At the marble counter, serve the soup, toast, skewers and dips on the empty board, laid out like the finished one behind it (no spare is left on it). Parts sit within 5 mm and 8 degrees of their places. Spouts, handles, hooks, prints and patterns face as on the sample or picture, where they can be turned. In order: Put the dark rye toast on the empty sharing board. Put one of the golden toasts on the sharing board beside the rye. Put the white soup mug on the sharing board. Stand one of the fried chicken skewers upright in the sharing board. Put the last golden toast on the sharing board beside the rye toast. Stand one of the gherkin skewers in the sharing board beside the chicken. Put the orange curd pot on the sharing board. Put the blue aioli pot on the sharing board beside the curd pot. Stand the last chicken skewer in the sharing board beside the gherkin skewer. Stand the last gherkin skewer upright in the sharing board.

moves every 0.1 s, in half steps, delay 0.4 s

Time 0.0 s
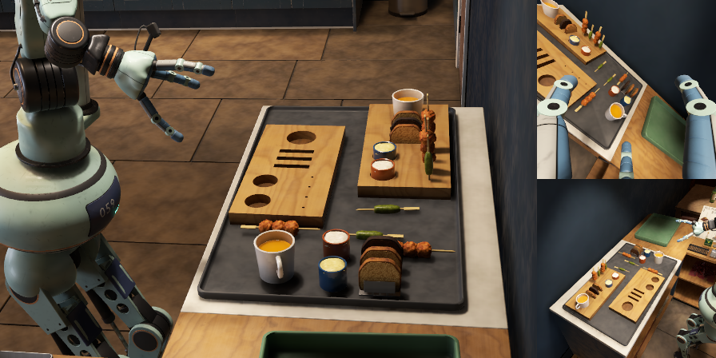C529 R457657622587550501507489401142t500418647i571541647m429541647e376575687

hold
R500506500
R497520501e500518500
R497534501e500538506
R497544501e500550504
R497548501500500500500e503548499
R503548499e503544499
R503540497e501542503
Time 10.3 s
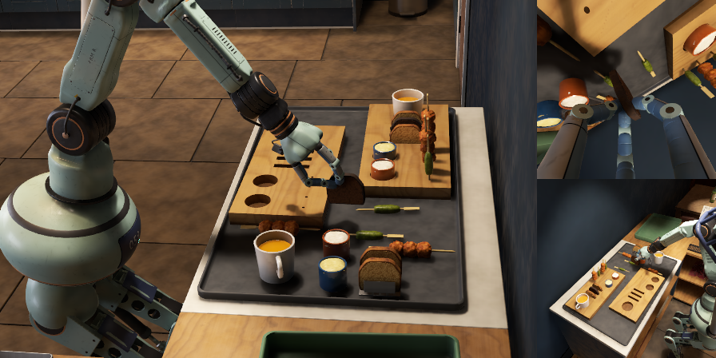C529 R523718650563577489576442529010t500487645i516508647m492501645e423611674

R461500597498498499500
R461500597499496497500
R464498595501494498500
R464498595500492500500
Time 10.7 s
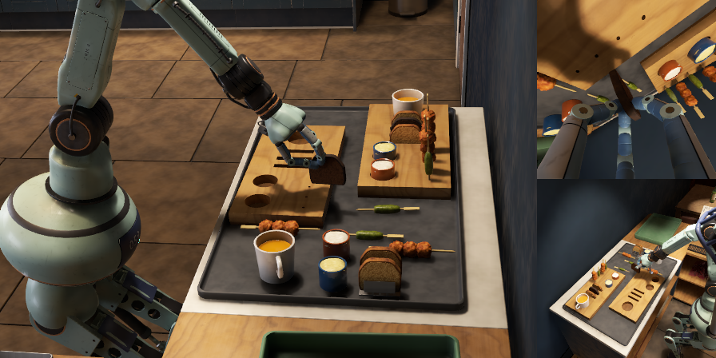C529 R514717672563577488576442529010t500487645i516508647m492501645e415607679

R464500595499490502500
R465506594500488506500
R468512586498488510500
R479524558497490512500
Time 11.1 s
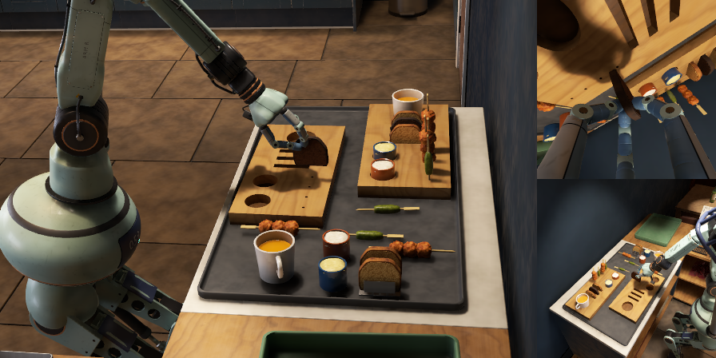C529 R507717691564576489574441532010t500487645i516508647m491502645e409605681

R490532530498494510500
R498524510
hold
R498500499502500501500
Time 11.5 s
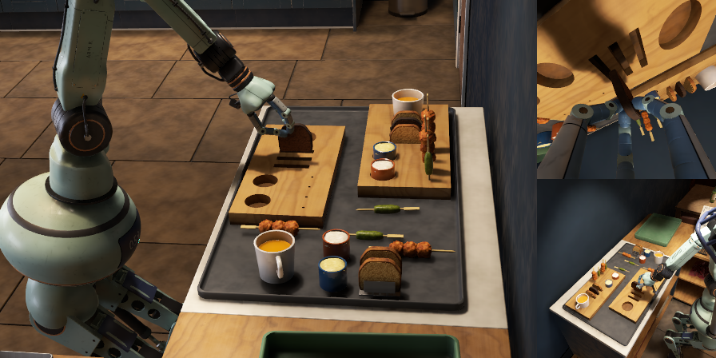C529 R500720709560579493575447539010t500487645i516508647m491502645e411606684

hold
hold
hold
hold
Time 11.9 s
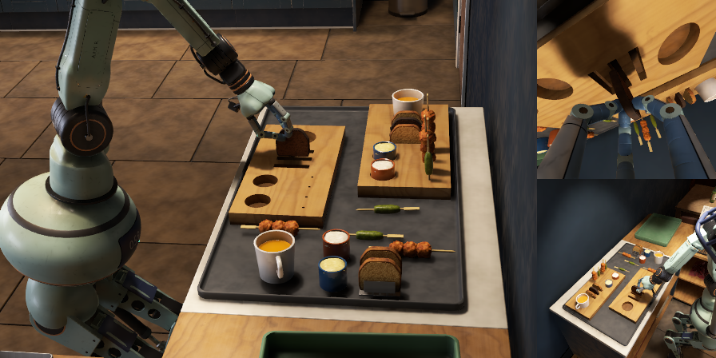C529 R499723710559581493576448540010t500487645i516508647m491502645e413607685

hold
R504506501503498497500
R503512503506496496500m506502498
R501516503504498500500
R501518503
R501518503
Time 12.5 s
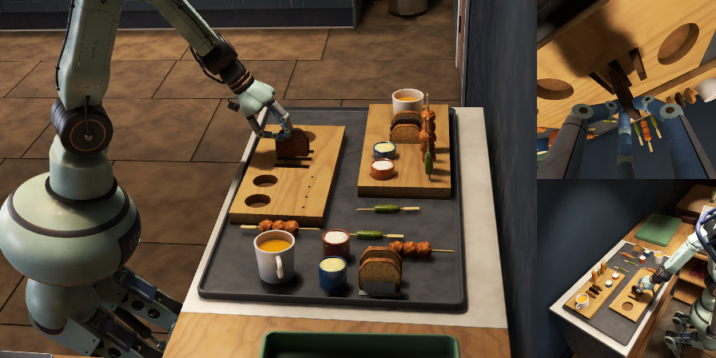C529 R500724710560580495575447539010t500487645i516508647m491502645e414607685

R499518502m506501498
R498518499
R498518499
R500516500
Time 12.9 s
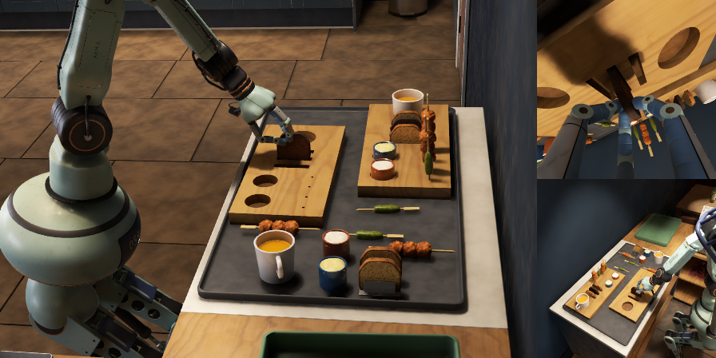C529 R500728711560580497575446539010t500488645i516508647m492502645e417608686

R500514500
R500508500
hold
hold
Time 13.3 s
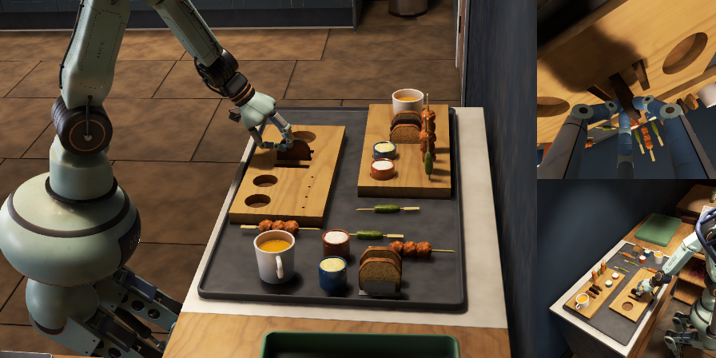C529 R500731711560580497575446539010t500488645i516508647m491502645e420609688

Rt500501500i495497498m503501499
Rt500501500i499500500m501500500
Rt500498500i502501500m498501500
Rt500495500i503502500m496502500
Rt500492500i504503499m490507500
Rt500492501i504503499m490508501
Rt500495501i501501499m493507501
Ri499500500m497504501
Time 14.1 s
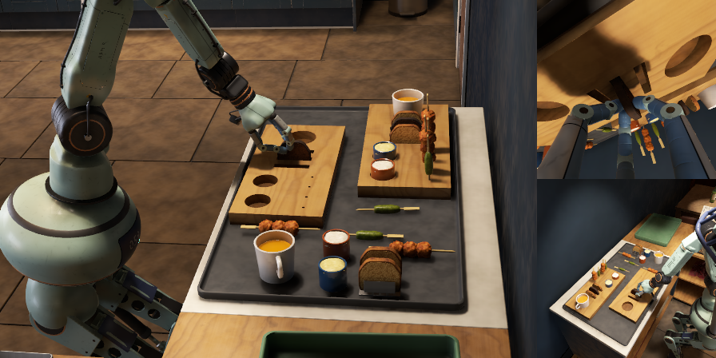C529 R500732711560580497575446539013t500487645i518510647m491502645e421609688

Ri498499500
hold
hold
R494476500
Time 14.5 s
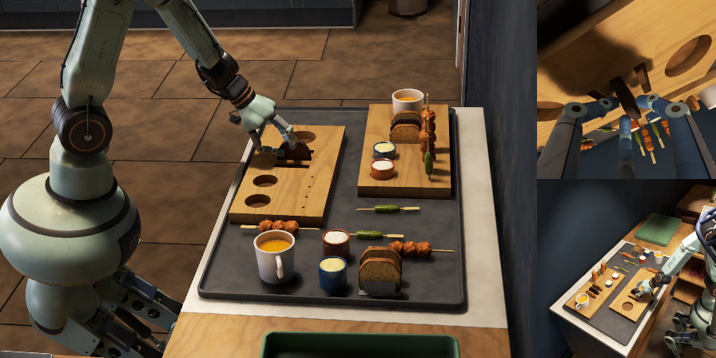C529 R500732711560580497575446539028t500479646i521512646m481510646e421609688

R491452494
R497444471501504496500
R510452444503508493500
R523468421502512494500
R529482411501512498500
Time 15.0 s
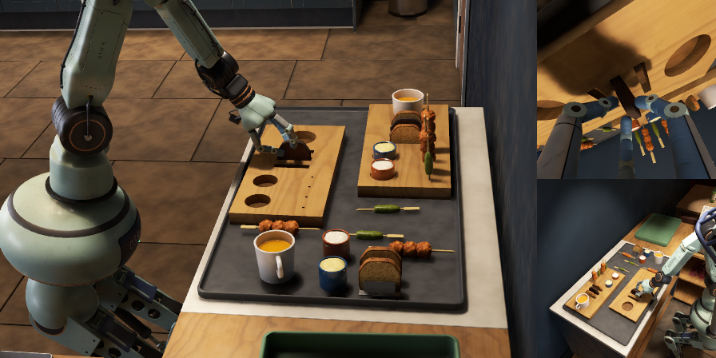C529 R499728711560580497575446539028t500478646i519511646m481510646e416607686

R533492406501512498500
R534496404500510500500
R536498405502508501500
R536498405502506501500
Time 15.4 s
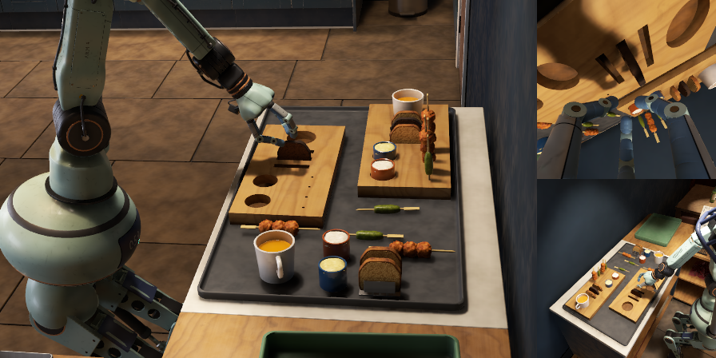C529 R502719697562578494575443533028t500478646i519511646m481511646e408605681

R533498406500504500500
R533496406
R536496405501502498500
R537496403501500496500
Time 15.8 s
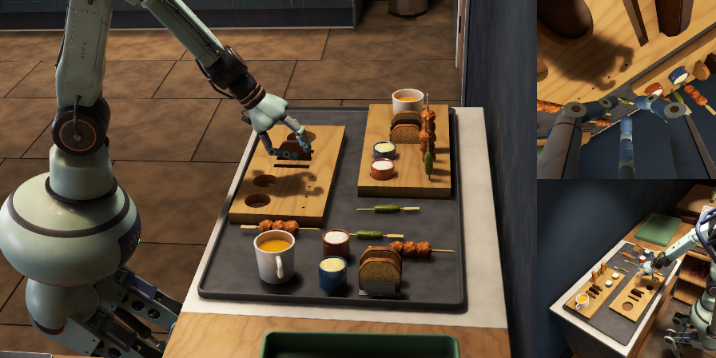C529 R510718675561578491577443528028t500478646i519511646m481511646e412606679

R536498405500496496500
R536496405499496493500
R537496403499496493500
R538496401498494495500
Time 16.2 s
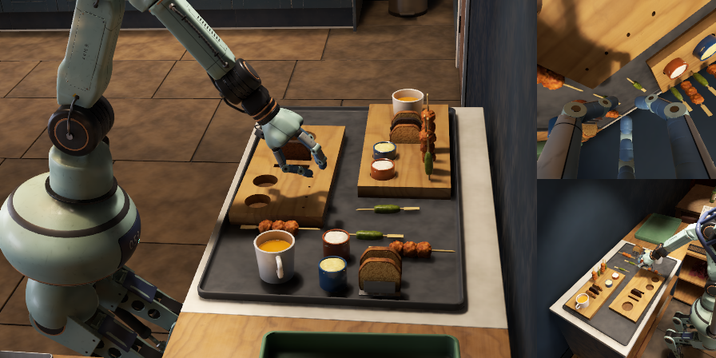C529 R518718654562578491577442526028t500478646i519511646m481511646e419609675

R537498403499492497500
R536498405498494499500
R536498405496494505500
R536500405492496510500
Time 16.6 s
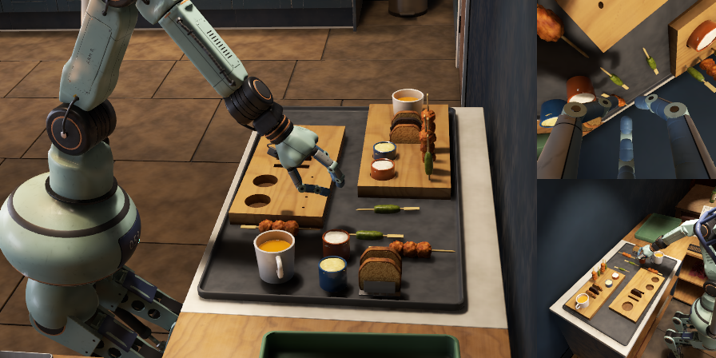C529 R526718632565576493574439530028t500478646i519511646m481511646e428614666

R536504405491498512500
R533510412491500512500
R522522440493500508500
R513530468494502504500
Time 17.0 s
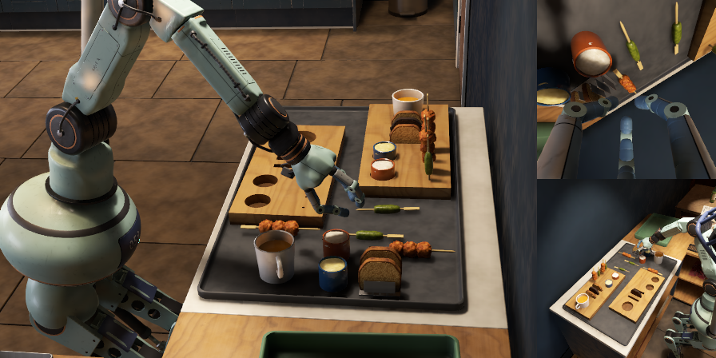C529 R534717611564577495573442535028t500478646i519511646m481511646e436622655

R504520489
hold
hold
hold
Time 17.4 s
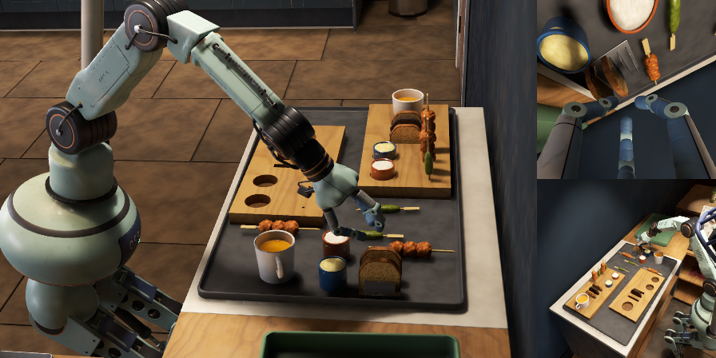C529 R540722594557582491577450538028t500478646i519511646m481511646e443631648

R502510501
R500518500
R500526500
R499528502
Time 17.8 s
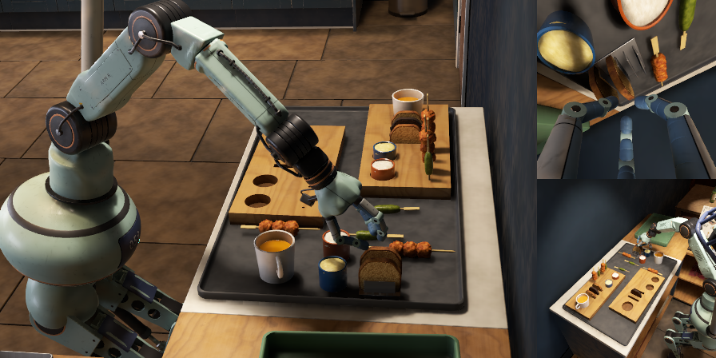C529 R540723594557581490578450538028t500478646i519511646m481511646e443631648

R499530502
R500528500
R500526500
R500522500
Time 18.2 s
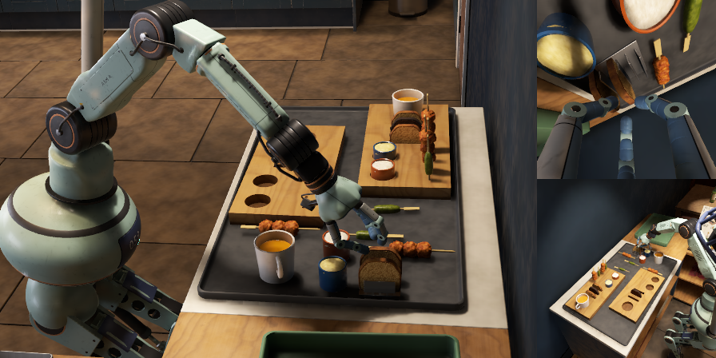C529 R540728594557581490578450538028t500478646i519511646m481511646e445633647

hold
R500502500
hold
hold
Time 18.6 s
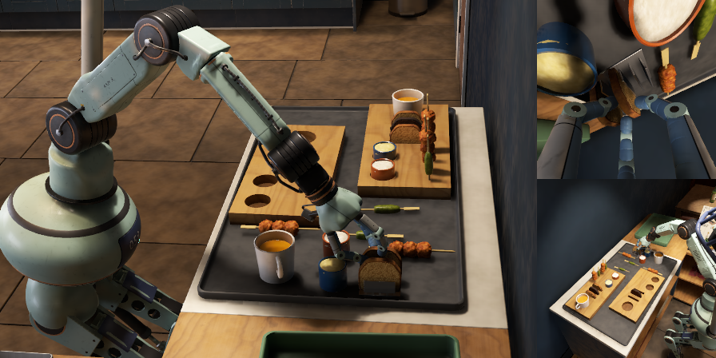C529 R540733594557581490578450538028t500478646i519511646m481511646e446636645

Rt500504500i496498500m503498500
hold
Ri496498500m504498500
Rt500504500i496498500m504498500
Rt500504500i498499500m504498500
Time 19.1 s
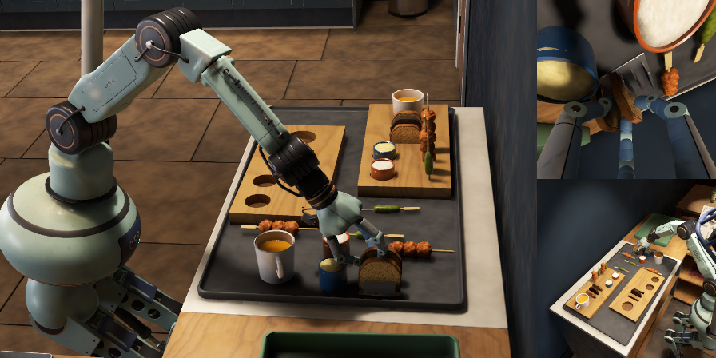C529 R540734594557581490578450538025t500480646i518510646m482510646e446636645

Rt500504500i500500499m504498500
Rt500498500i500500499m505498500
Rm505498500
Rt500500499m501500500
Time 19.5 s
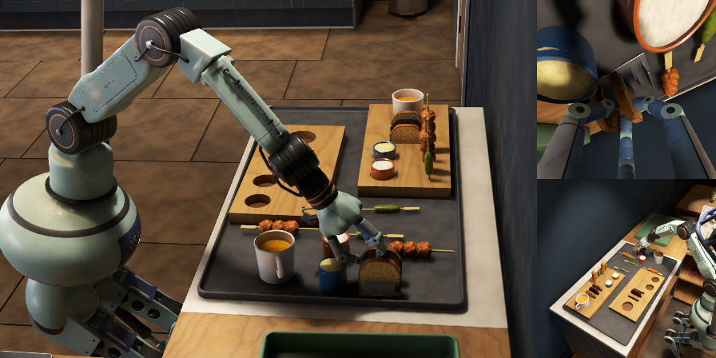C529 R540734594557581490578450538018t500484647i516509647m485508647e446636645

Rt500505499i495497498m504498497
Rt500509497i491494496m508496495
hold
hold
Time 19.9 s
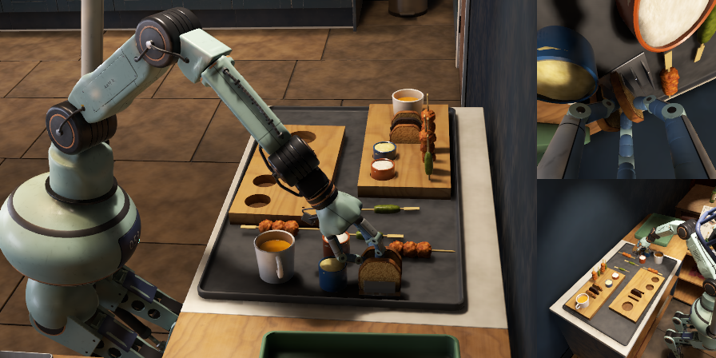C529 R540734594557581490578450538018t500482646i517510647m488506647e446636645

Ri491495496
Rm505500498
hold
hold
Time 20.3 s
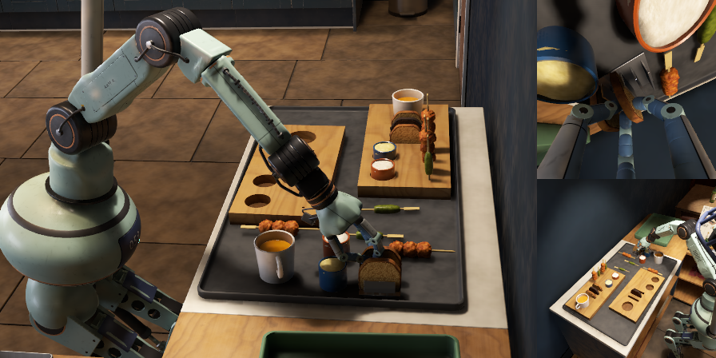C529 R540734594557581490578450538011t500488645i516509646m491503645e446636645

R500474500
R499444502499502497500
R495420507499502491500
R493410519498502484500t500503499m505501498
R487414538499504480500
R483426560500504478500
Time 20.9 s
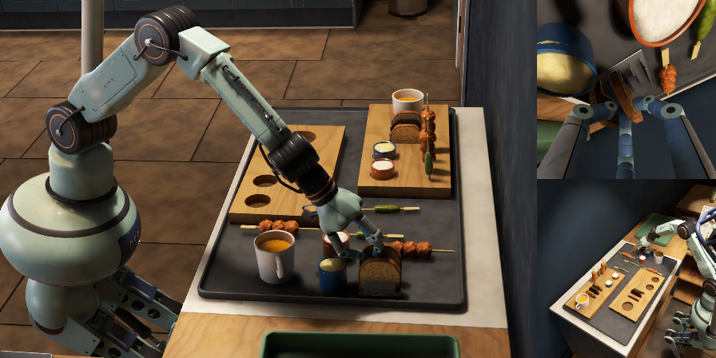C529 R540728594558581490577449538011t500488645i516509646m491503645e444633647

R476448581502504484500i492494496
R471472594504504489500
R471488600504504495500
R470494602504504500500
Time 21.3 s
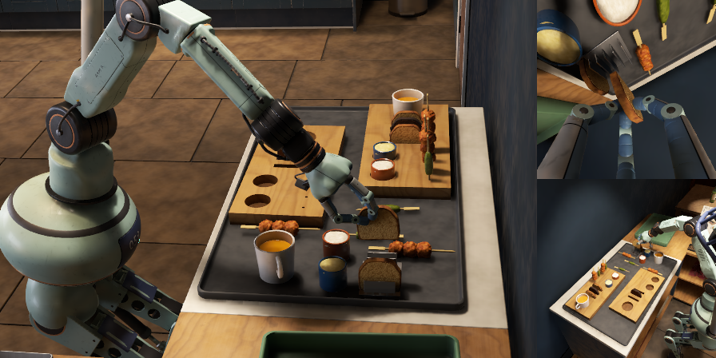C529 R537709602569572488570439537011t500488645i516509646m491504645e434621656

R470498602506504502500i491496496m505499497
R470500602505504504500
R471500600505504504500
R471502598i492495496m505500498
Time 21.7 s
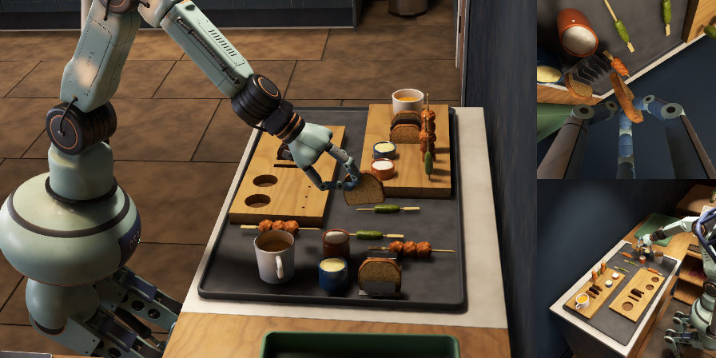C529 R531705624572569487568435532011t500488645i516509646m491504645e424612668

R469502598504502501500
R469502600504500501500
R468504601504498501500
R469504600504498500500
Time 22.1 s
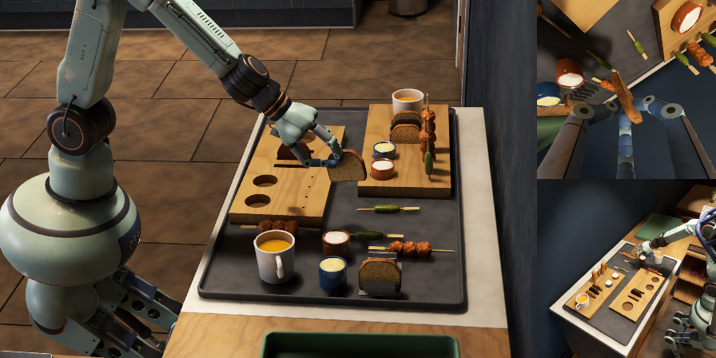C529 R524705646570570487571435528010t500488645i516509646m491503644e415607676

R471504598504496500500
R471504600504494500500i492494496
R471502598503494497500
R471502598503492497500
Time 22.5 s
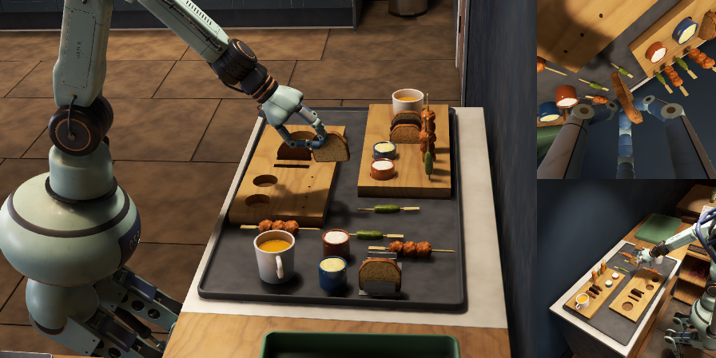C529 R517705668570571488571435526011t500488645i516509646m491503644e407605680

R471502598504490500500m505501499
R469506598504488501500
R471516598502488505500
R474528593500490511500m505501498
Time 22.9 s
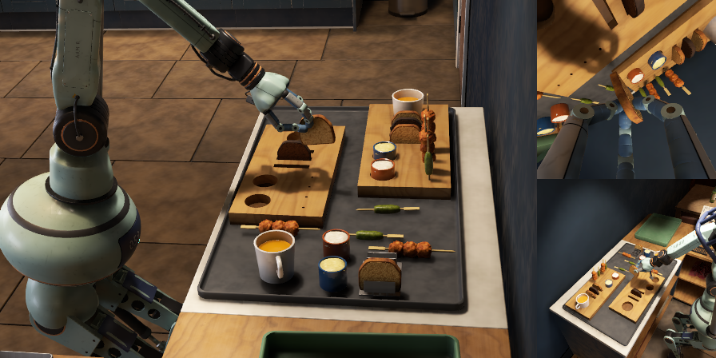C529 R511705691571570493569433528011t500488645i516509646m491503644e403604680

R482550572495492517500
R487570553492496520500
R493570529493498517500
R498556510496500509500
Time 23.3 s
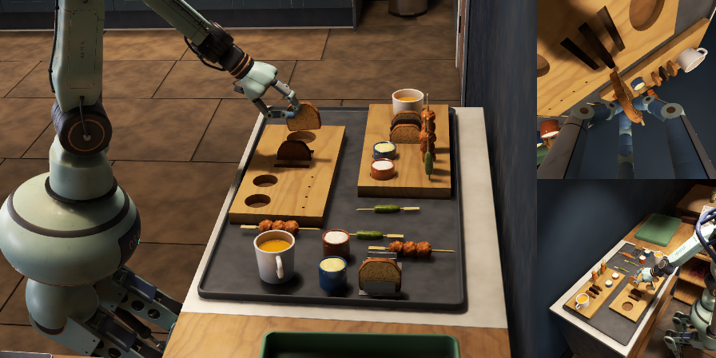C529 R504709713569573499569435532011t500488645i516509646m491503645e405604681

R499530502499500504500
R498510499
hold
hold
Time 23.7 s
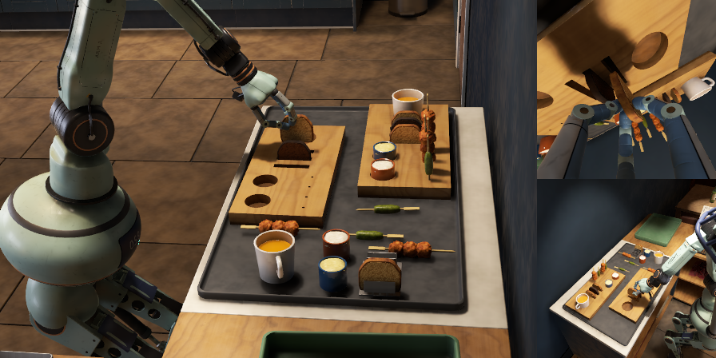C529 R502723720560580496575445537010t500488645i516509646m491503644e417608689

R500508500504498501500
R499516497506496502500
R499520497
R498520499
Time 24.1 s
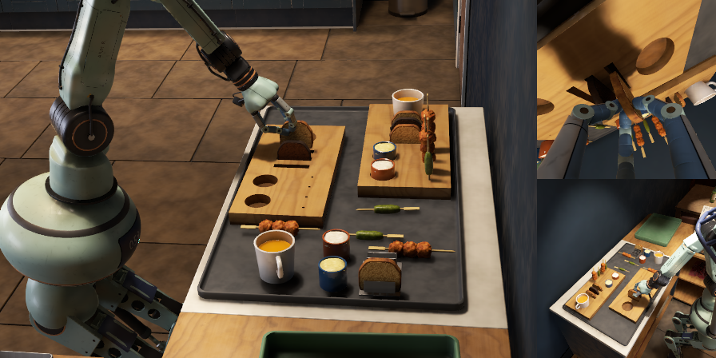C529 R502724720559580496576446537010t500488645i516509646m491503644e418608689

R500522500
R500520500
R500520500
R500518500
